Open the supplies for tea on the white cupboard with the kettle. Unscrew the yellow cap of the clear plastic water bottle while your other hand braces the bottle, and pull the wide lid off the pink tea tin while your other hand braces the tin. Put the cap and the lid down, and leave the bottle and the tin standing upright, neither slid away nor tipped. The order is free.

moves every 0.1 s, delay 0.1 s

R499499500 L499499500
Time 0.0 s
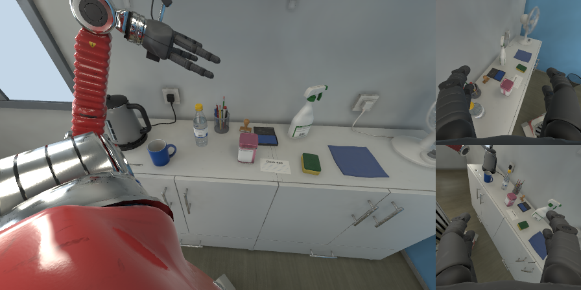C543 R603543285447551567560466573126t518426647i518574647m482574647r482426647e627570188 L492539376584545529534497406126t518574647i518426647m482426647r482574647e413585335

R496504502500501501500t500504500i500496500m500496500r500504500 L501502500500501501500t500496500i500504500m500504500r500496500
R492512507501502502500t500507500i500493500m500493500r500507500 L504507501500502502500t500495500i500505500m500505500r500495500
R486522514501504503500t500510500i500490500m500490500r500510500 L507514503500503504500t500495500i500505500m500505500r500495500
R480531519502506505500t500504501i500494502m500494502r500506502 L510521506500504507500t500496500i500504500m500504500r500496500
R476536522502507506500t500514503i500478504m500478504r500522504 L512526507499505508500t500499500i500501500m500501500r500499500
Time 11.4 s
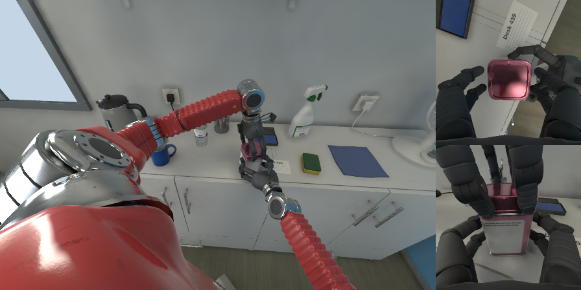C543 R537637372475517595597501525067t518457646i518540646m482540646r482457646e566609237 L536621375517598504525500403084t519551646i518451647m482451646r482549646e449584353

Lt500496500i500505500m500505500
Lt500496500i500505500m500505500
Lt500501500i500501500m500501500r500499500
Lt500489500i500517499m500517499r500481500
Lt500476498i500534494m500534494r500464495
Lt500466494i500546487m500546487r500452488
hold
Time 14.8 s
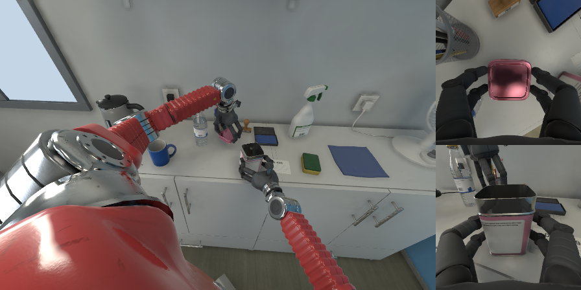C543 R537637372475517595597501525067t518457646i518540646m482540646r482457646e567609237 L514634411512599512573499431073t519546646i518457647m482456646r482547647e443582353

L499522499501497500500
L500514499500499500500
L500506499
hold
hold
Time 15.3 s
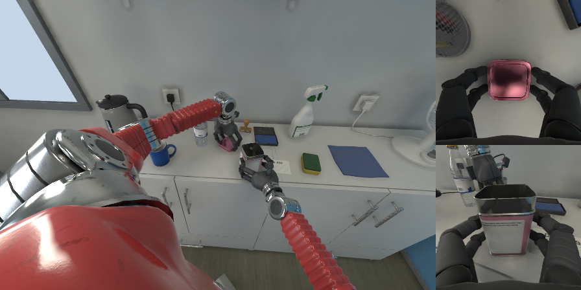C543 R537637372475517595597501525067t518457646i518540646m482540646r482457646e567609237 L514645411511598513576500436073t519546646i518457647m482456646r482547647e444586351

hold
L500499500500499500500t500484498i500524496m500524496r500475497
Lt500501500i500500501m500500501r500500501
Li500499500m500499500r500501500
hold
Lt500500501i500500499m500500499r500500499
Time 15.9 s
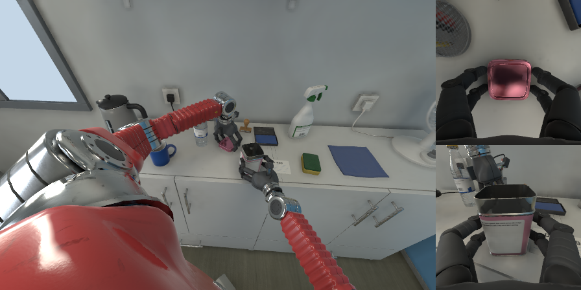C543 R537637372475517595597501525067t518457646i518540646m482540646r482457646e567609237 L514645411511598513577500436078t519548646i518455647m482455647r482549647e444586351

Lt500501500m500499500
Lt500504500i500496500m500496500r500504500
Lt500508499i500489500m500490500r500509500
Lt500510500i500486500m500488500r500512500
L499497500t500509500i500488500m500489500r500510500
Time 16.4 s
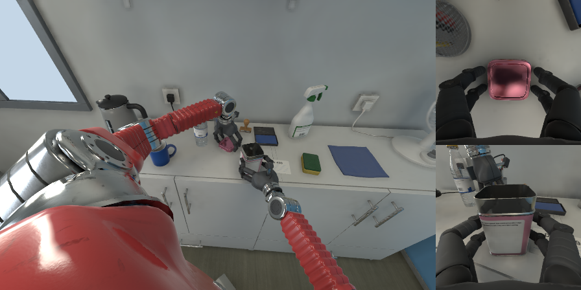C543 R537637372475517595597501525067t518457646i518540646m482540646r482457646e567609237 L514646411511598513577500436086t519552647i518451647m482450647r482553646e444586351

L499488500501502500500r500505500
L499477499501504499500r500501500
L499464499501505498500r500499500
L500453499501506498500
L500448498501508497500e492484506
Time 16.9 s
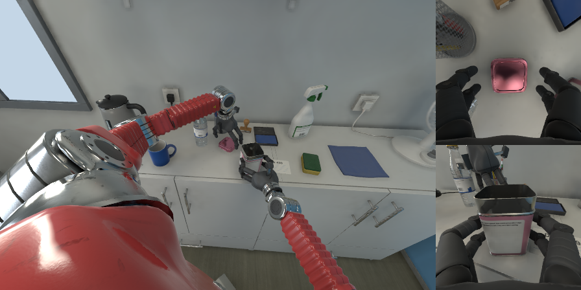C543 R537637372475517595597501525067t518457646i518540646m482540646r482457646e567609237 L514637411513598514574500433106t519561647i518439647m482440647r482562646e441582352

L501450494502509497500e492486504
L505455484502512496500
L509464473503514495500
L513479462503516495500
L515494455503516495500
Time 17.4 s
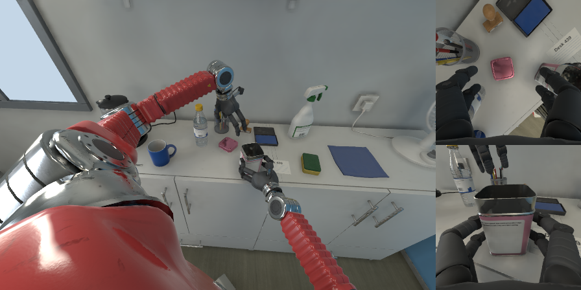C543 R537637372475517595597501525067t518457646i518540646m482540646r482457646e567609237 L517612404523596515559499419107t519561647i518439647m482439647r482561646e435575354

L516502453503516494500
L515505455502515494500
L514506459502513495500e492507493
L512505467502511496500
L508503476501508497500
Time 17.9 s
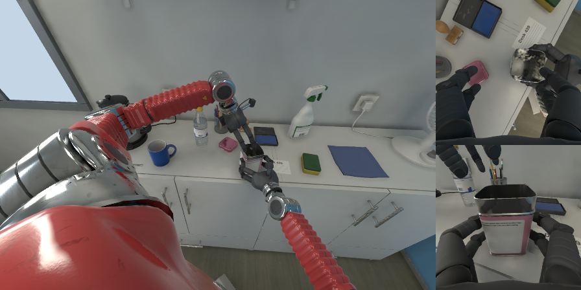C543 R537637372475517595597501525067t518457646i518540646m482540646r482457646e567609237 L525613381535593513534500406107t519561647i518439647m482439647r482561646e428575350

L505502484500505498500
L502500492500503499500
L501499497
hold
hold
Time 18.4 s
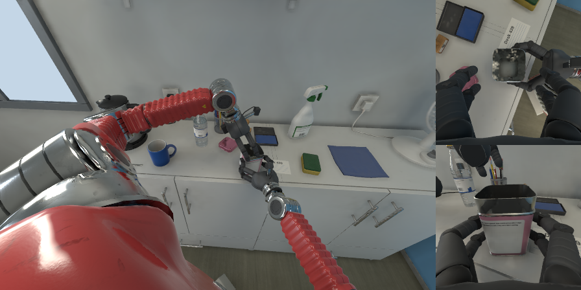C543 R537637372475517595597501525067t518457646i518540646m482540646r482457646e567609237 L528614373539591511526500403107t519561647i518439647m482439647r482561646e426576349

L503506501t499496500i500503500m500503500r500496500
L507515501t499494500i500505500m500505500r500495500
L510523502r500495500
L511526503t500497500i500505500m500505500r500495500
L510525503i500505500m500505500r500494500
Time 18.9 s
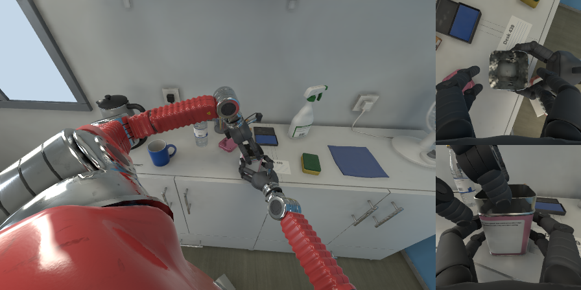C543 R537637372475517595597501525067t518457646i518540646m482540646r482457646e567609237 L532623374539591510526500403096t518556647i518444647m482444647r482556646e430582348

L509521502t500499500i500505500m500505500r500494500
L506514501t500498500i500505500m500505500r500494500
L504509501t500497500i500505500m500505500r500494500
L502504500t500496500i500505500m500505500r500494500
Lt500496500i500505500m500505500r500494500
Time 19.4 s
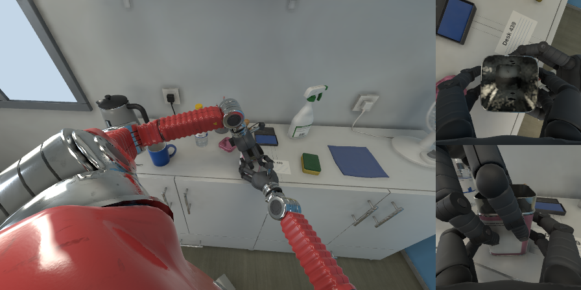C543 R537637372475517595597501525067t518457646i518540646m482540646r482457646e567609237 L535631375539591510526500403087t518553647i518450647m482451647r482548646e434586347

Lt500496500i500505500m500505500r500495500
Lt500496500i500505500m500505500r500495500
L499499500t500496500i500505500m500505500r500499500
Lt500496500i500505500m500505500
Lt500496500i500505500m500499500
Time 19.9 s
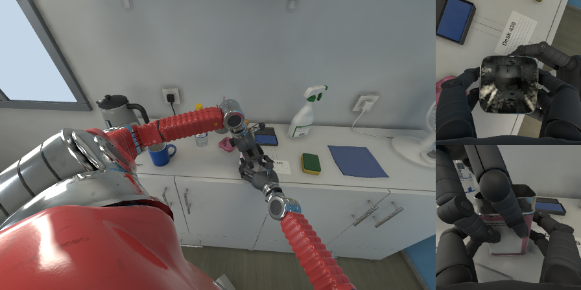C543 R537637372475517595597501525067t518457646i518540646m482540646r482457646e567609237 L536631375539591511526500403073t518546646i518457647m482457647r482544646e434586347

Lt500496500i500499500m500499500
Lt500495500i500499500r500499500
Lt500497500i500505500m500505500r500494500
Lt500490499i500518498m500517498r500483499
Lt500483498i500529495m500527496r500473496
Lt500480497i500531493m500529494r500471494
Li500529493
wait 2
R499499500500499500500t500516498i500476496m500477496r500524497
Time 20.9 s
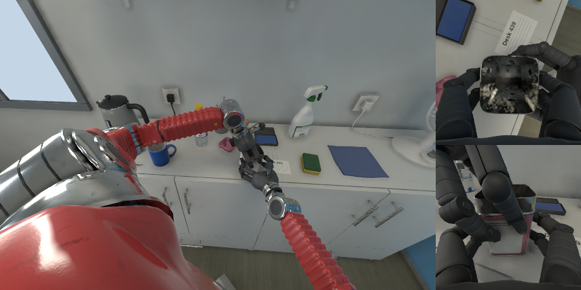C543 R537637372475517595597501525067t518457646i518540646m482540646r482457646e567609237 L536631375539591510526500403067t518542646i518460647m482459646r482543646e434586347

R500499500t500499500i500499500m500499500r500500501 L500499499500499500500
Ri500501500m500501500r500499500
hold
Rt500501500i500501500r500501500
Rt500499500m500501500r500500499
Rt500496500i500505500m500505500r500496500
Rt500492500i500511500m500511500r500492500
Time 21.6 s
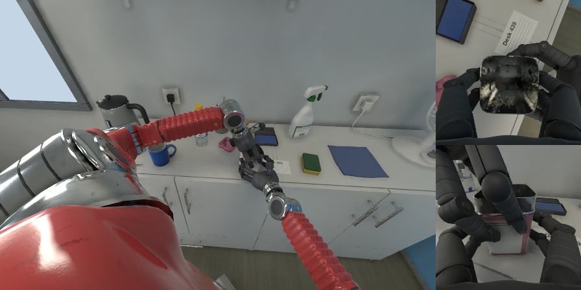C543 R537637372474517595596501526073t518454646i518542646m482542646r482454646e569608238 L536631375539591511527500404067t518542646i518460647m482459646r482542646e434586347

Rt500490500i500514500m500513500r500489500
R499498498t500490500i500512500m500512500r500490500
R500496490t500495500r500494500
R503493479r500498500 L499497500
R508487467 L499492500
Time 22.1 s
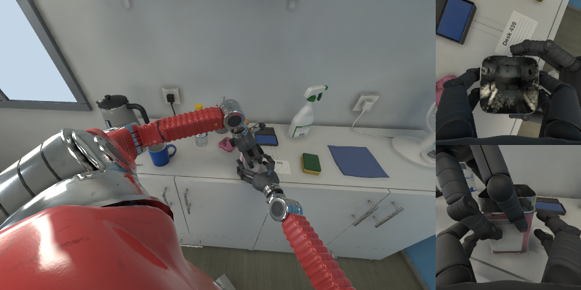C543 R537637369474517595596501526099t518442646i518557647m482557646r482442647e567610235 L536631375539591511527500404067t518542646i518460647m482459646r482543646e434586347

R511480460 L500486501500502500500
R512475458 L499483505500505499500
R510472461 L498484510500508499500
R508474466 L497489516500512500500
R506477472 L497494520500514500500
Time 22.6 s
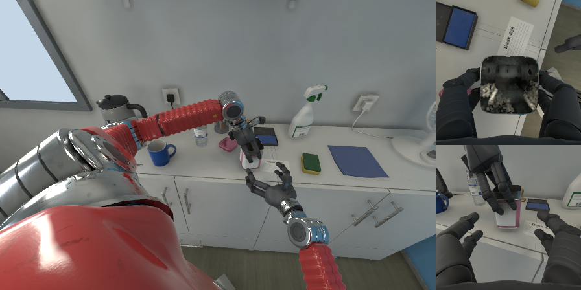C543 R543626348474518595597500526099t518442646i518558647m482558646r482442647e561623213 L535625378540591507517500402067t518542646i518460647m482459646r482543646e434583349

R503483481500500500500 L498498519500514500500
R502487488 L498499518501514500500
R501493494 L498499516501513500500
R500497498501500500500 L498500514500510500500
L498506510500507500500e507506500
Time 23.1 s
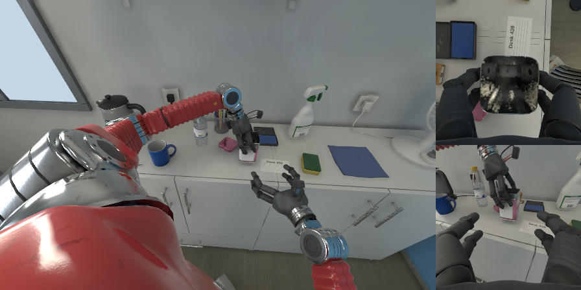C543 R545619341475518595597500526100t518442646i518558647m482558646r482442647e561626204 L534626388540591496491500400067t518542646i518460647m482459646r482543646e438581352

L498512506500504500500
L499513502500502500500
L500508501
hold
L499499499
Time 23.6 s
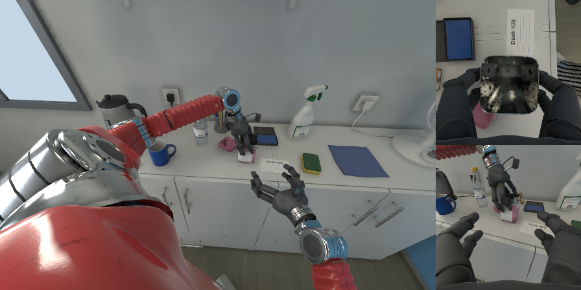C543 R545619341475517595597500526100t518442646i518558647m482558646r482442647e561626204 L534631390540591494486500401067t518542646i518460647m482459646r482543646e440583351

hold
hold
L500499499t500486498i500522496m500521497r500478497
L500499499500499500500t500495500i500508500m500507500r500492500
Lt500501500i500499500m500499500r500501500
hold
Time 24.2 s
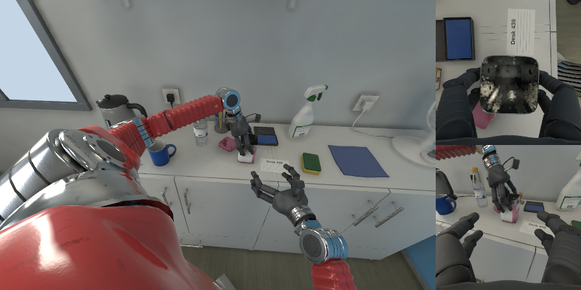C543 R545619341475517595597500526100t518442646i518558647m482558646r482442647e561626204 L534631390540591495487500401068t518543647i518459647m482458647r482543647e440584351

Lt500501500r500501500
Li500499500m500499500
L499499500t500503500i500498500m500498500r500502500
Lt500507500i500492500m500493500r500506500
Lt500509500i500489500m500490500r500509500
L500497500t500510500i500488500m500488500r500511500
L500490499t500507500i500491500m500491500r500509500
L500481499500501500500r500505500
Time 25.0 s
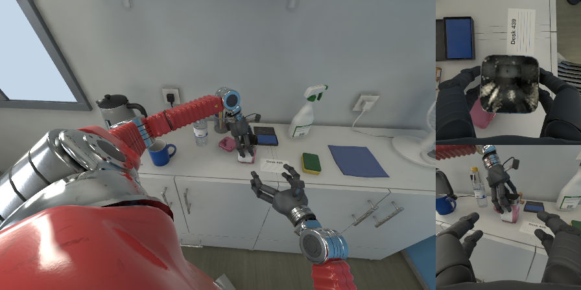C543 R545619341475517595597500526100t518442646i518558647m482558646r482442647e561626204 L534631390540591495487500401090t518554647i518447647m482448647r482553647e440583351

L499471500t500502500
L499464500
L500466500m500499500
L500470500
L500478499
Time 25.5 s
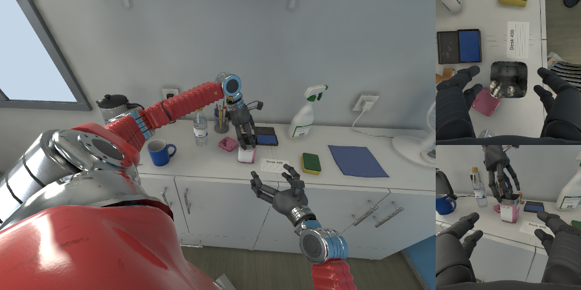C543 R545619341475517595597500526100t518442646i518558647m482558646r482442647e561626204 L534616390540591494486500401099t518558647i518443647m482443647r482558647e440578354

L499485499
L499492500
hold
hold
L500499499
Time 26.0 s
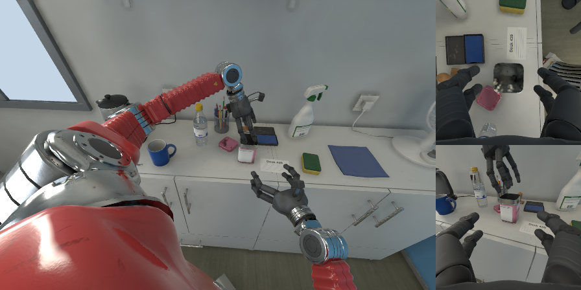C543 R545619341475517595597500526100t518442646i518558647m482558646r482442647e561626204 L534610390540591494486500401099t518558647i518443647m482442647r482558647e440576355

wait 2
R504498500 L496491502501501502500t500496500i500502500m500503500r500497500
R510498501 L491481504501502504500t500493500i500506500m500506500r500493500
R517498502499501500500 L485470508502503506500t500490500i500509500m500510500r500490500
R522498503 L478464511502503508500t500490500i500511500m500511500r500489500
R526498504499501500500 L472464514502504510500i500511500m500512500r500488500
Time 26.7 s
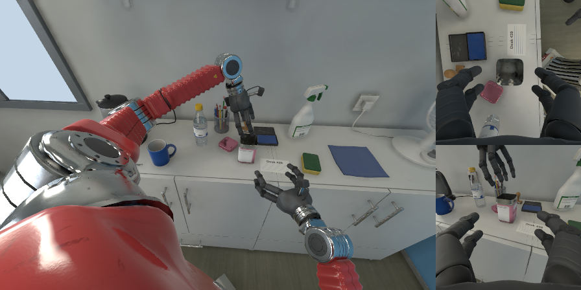C543 R549619341475518595597500525100t518442646i518558647m482558646r482442647e564625205 L530603392535594495484501401088t518552647i518447647m482447647r482552647e441572357

R530498505 L468467515502504510500t500495500i500511500m500512500r500488500
R531498505499501499500 L464472517502504510500t500496500i500511500m500512500r500488500e492473505
R531498504499502499500 L461477519502504509500t500495500i500512500m500511500r500489500e486470503
R530498504 L458481520502503509500t500493500i500505500m500505500r500495500e486475501
R529499504 L457485520502503509500t500491500i500505500m500505500r500496500e486480499
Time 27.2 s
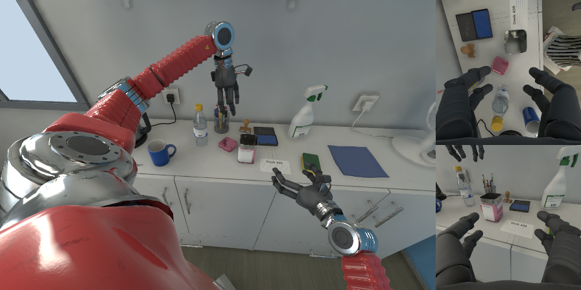C543 R567619344478520595597500523100t518442646i518558647m482558646r482442647e577620207 L509586402516599497476501403060t518541647i518465647m482466647r482534647e436556360

R526498504499501500500 L459489520502503508500t500499500m500502500e486482498
R522498503 L460492520502503507500t500493499i500514497m500514497r500486497
R517498502 L463495517502503506500t500498500i500502500m500501500r500499500
R514497502500501499500 L470497514501502505500t500495500i500499500
R511499501 L478497510501501504500
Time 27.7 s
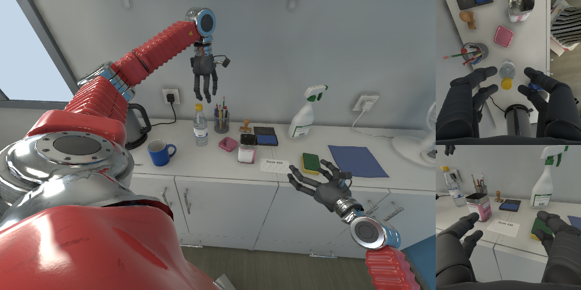C543 R578618346478520595598501522100t518442646i518558647m482558646r482442647e584616209 L490582411504600499471500404043t518533646i518474646m482475645r482525645e431550359

R507499501 L487497506
R504499500 L493498503
L497499500500500501500
L499499499
hold
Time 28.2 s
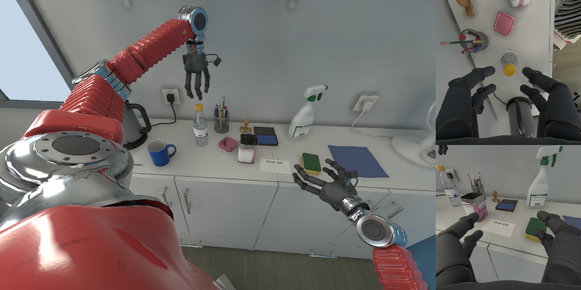C543 R582618347479521596598500521100t518442646i518558647m482558646r482442647e586615209 L483582415500600500470500405046t518531647i518469647m482469647r482531647e430549358

L500500500t500498500i500502500m500502500r500498500
L499508499501500500500t500495500i500505500m500505500r500495500
L498518499t500495500
L497525499t500495500i500505500m500505500r500495500
L497526499t500495500i500505500m500505500r500495500
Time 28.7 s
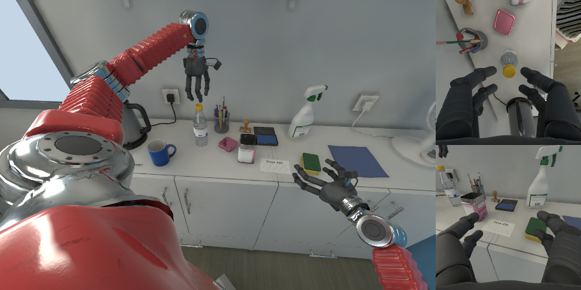C543 R582618347479521596598500521100t518442646i518558647m482558646r482442647e586615209 L483586415500600500470500405038t518527647i518473646m482473647r482527647e428550358

L498520499t500495500i500505500m500505500r500495500
L499512499t500495500i500505500m500505500r500495500
L499506499t500495500i500505500m500505500r500495500
L499501499t500495500i500505500m500505500r500495500
Lt500495500i500505500m500505500r500495500
